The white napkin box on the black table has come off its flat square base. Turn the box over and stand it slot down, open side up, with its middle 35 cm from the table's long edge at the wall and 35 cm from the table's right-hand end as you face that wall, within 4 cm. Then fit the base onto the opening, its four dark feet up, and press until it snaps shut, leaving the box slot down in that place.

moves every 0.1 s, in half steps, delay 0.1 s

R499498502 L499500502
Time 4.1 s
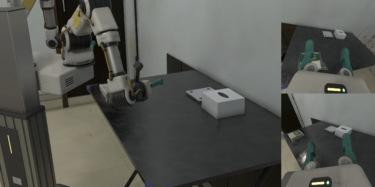C521 R502600549545507589588479457072e458528537 L434592674599515504504499400072e379508652

R497502501 L499504502
R497516501e500518500 L497516501e500516500
R499532502e500534500 L497530501e498532499
R499546502e501546498 L497546501e502546501
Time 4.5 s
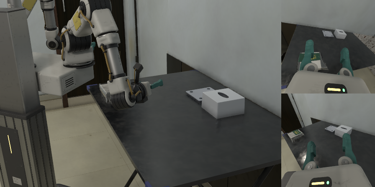C521 R502602549545507589588479457072e458529537 L434595674599515504504499400072e380509653

R499550502e502550496 L499552502e508552506
R498546499e501548498 L499548502e505548503
R498544499e500546500 L499546502e502546501
R497542501e500544500 L497544501e500544500
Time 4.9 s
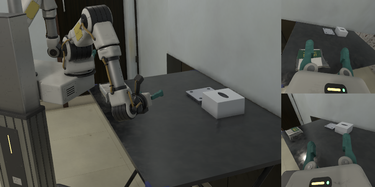C521 R502613549545507589588479457072e458539537 L435605674599515504504499400072e381519653

R499540502e500542500 L497542501e500542500
R499540502e502542501 L497540501e498540499
R499540502e500542500 L499540502e499540497
R499530502e498534504 L500532500e493534492
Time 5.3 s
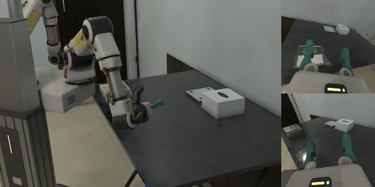C521 R502622549546507589588479457072e459548537 L434614674599515504504499400072e381528654

R497516501e497522505 L500518500e489520490
L497504501
hold
hold
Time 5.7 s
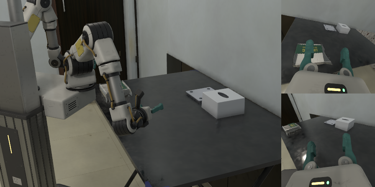C521 R502625549546507589588479457072e458553537 L434617674599515504504499400072e379533652

hold
hold
R499498502
R505496503
R518494505504504500500
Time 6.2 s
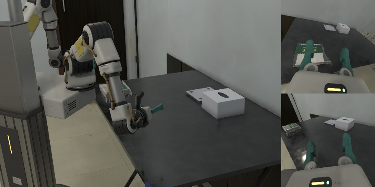C521 R502625549546507589588479457072e458553537 L434617674599515504504499400072e379533652

R535490507506506501500
R552486509511510501500
R568480513515512501500e527508512
R581474518521514502500e535510516
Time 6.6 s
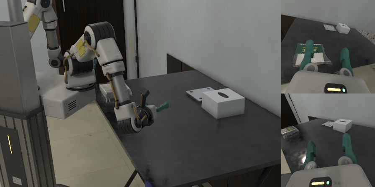C521 R509623550549503587586481453072e460553538 L434617674599515504504499400072e379533652

R596466523526516502500e539510521
R607458529532518503500e540512523
R616452534539520503500e544514528
R619444540547520505500e548516534
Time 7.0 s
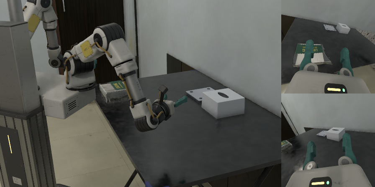C521 R529617555557489581581493442072e468555542 L434617674599515504504499400072e379533652

R621438545556518505500e549516540
R618436551563516504500e551520545
R614432553570514505500e552520552
R606434556578512507500e551520561
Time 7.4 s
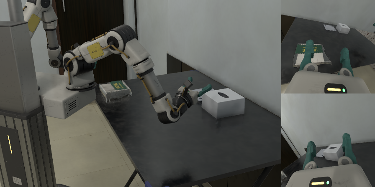C521 R554605564567463565574519435072e478559550 L434617674599515504504499400072e379533652

R596436557587508507500e550522567
R584446560592504506500e546524572
R571458558597502504500e540524575
R559472551602502504500e535524579
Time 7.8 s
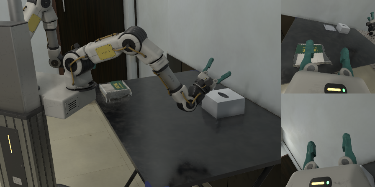C521 R574593575571437532570555454072e488563563 L435617674599515504504499400072e379533652

R547488540604504505500e527520578
R535502528604506505500e522518575
R524516515605510503500e516516569
R515532506606514501500e510516562
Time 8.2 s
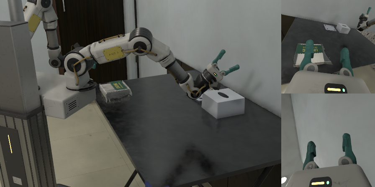C521 R585589583573432489568573495072e494568578 L435617674599516504504499400072e379533652

R507548499606516501500e505512555
R500560500604520500500e503512549
R491570509602522499500e501512541
R483578523602522499500e501510537
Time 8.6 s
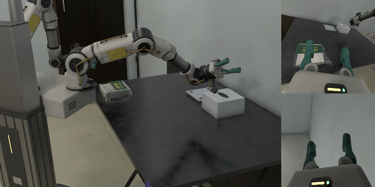C521 R588599584568464436571556544072e495570589 L435617674599515504504499400072e379533652

R478582538598522499500e497506535
R472580553593524499500e497506532
R471574564586524500500e498508530
R469566572579524501500e495506527
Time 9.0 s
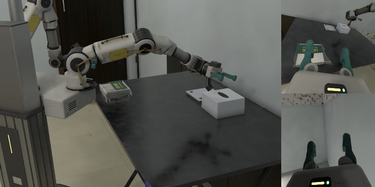C521 R585616592556516419579518558072e495572597 L435617674599515504504499400072e379533652

R468558578572522502500e497506523
R469548576564520502500e497504519
R472538571555518502500e498504517
R475528564546516502500e498504512
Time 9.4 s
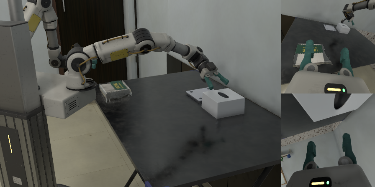C521 R579629607543556430588490546072e494573602 L435617674599515504504499400072e379533652

R478520554537514503500e496504512
R483514541528510503500e499504511
R488508527519506503500
R493502514511504501500
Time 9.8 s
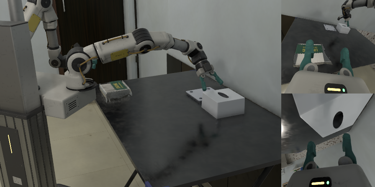C521 R575634619536574444592480533072e494573604 L435617674599515504504499400072e379533652

hold
hold
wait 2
R496496498
R495494497
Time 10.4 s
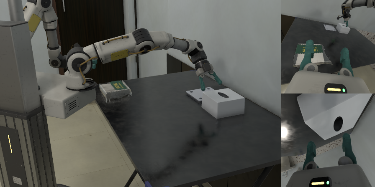C521 R574635621534577447593479530072e494574604 L435617674599515504504499400072e379533652

hold
hold
hold
R501516489
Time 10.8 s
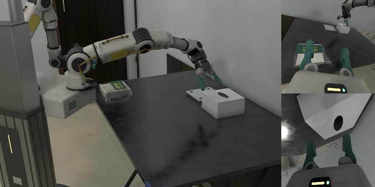C521 R574634621535577447593479530072e494573604 L435617674599515504504499400072e379533652

R506534480500498500500
R511550470
R516556465
R517548468
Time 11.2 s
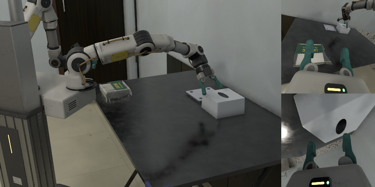C521 R575641617535577447593480531072e495576603 L435617674599515504504499400072e379533652

R513534475
R505516487
R500504496
hold
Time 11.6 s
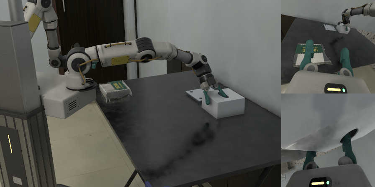C521 R579649612535577447593480531072e496583602 L435617674599515504504499400072e379533652

R498496499500500500460
R496498498500500500460
R496498498500500500460
hold
R497496501500500500460
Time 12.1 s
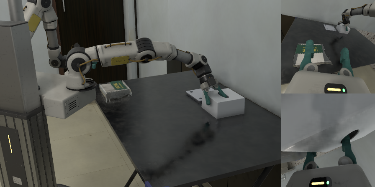C521 R579649612535577447593480531062e496583602 L435617674599515504504499400072e379533652

R497496501501500498490
R496492498500500500490
R497472494497498501490
R496452491494496503500
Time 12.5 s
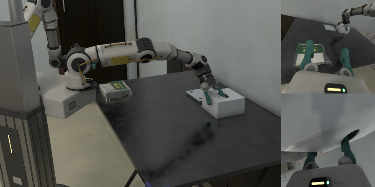C521 R579649612535577447593480531061e496583602 L435617674599515504504499400072e379533652

R495444484487492511500
R493446474479488518500
R493450469475484521500
R492450469473484522500
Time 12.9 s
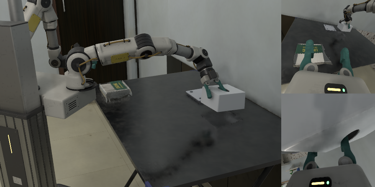C521 R578639609532575442592490538061e495578601 L435617674599515504504499400072e379533652

R492452469473484522500
R493456469473484522500
R495460470473482522500
R494464472473482522500
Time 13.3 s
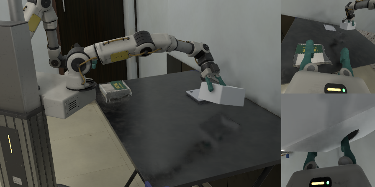C521 R577630603528568432586513549061e495575601 L435617674599515504504499400072e379533652

R493470474474484523500
R493472474474484523500
R493476474473484522500
R493478474473484522500
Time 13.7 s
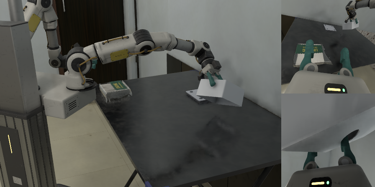C521 R577624597527559424576536554061e495574601 L435617674599515504504499400072e379533652

R495482475473482522500
R494486477474482523500
R494488477474484523500
R494492477475484521500
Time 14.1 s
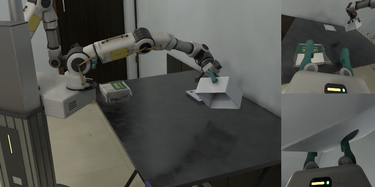C521 R576621592528548417561559554061e494572601 L435617674599515504504499400072e379533652

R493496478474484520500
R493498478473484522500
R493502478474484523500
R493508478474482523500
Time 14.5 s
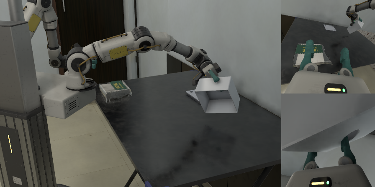C521 R575620588531537413546574548061e494571600 L435617674599515504504499400072e379533652

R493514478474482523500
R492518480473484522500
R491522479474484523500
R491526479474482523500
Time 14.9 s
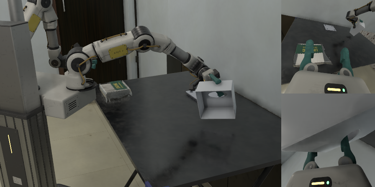C521 R575623584537526411527589537061e494570599 L435617674599515504504499400072e379533652

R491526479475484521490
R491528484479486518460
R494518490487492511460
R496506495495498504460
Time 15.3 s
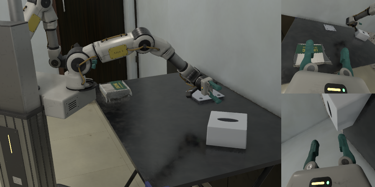C521 R573629580545516412507598521051e495571598 L435617674599515504504499400072e379533652

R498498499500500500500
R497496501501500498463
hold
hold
